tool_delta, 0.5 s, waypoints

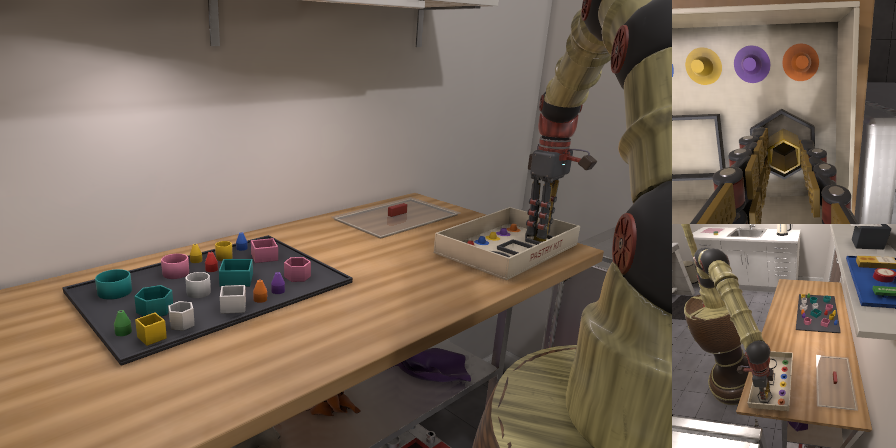R 481 404 1156, 0 100 0, 74 0 67, 27. Base. Camera 446, 1 33 94, 100 -2 0

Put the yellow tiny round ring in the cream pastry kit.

R500500501500500500515
